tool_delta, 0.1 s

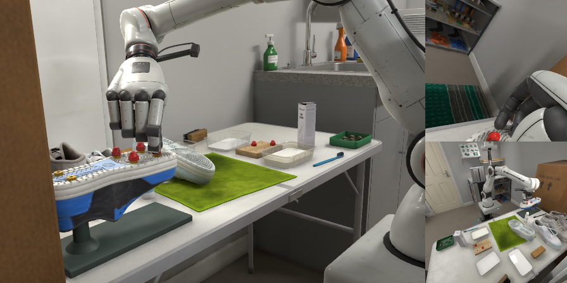R -117 215 774, 2 99 -12, 7 -12 -99, 8, tips 25 46 154, 25 88 157, 9 61 105, -14 58 93, -30 55 85. Base. Camera 1072, -1 24 97, 100 3 0

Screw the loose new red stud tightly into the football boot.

R500499500500500500493t499505500i500495500m500500500r500500500l500500500 B500500500
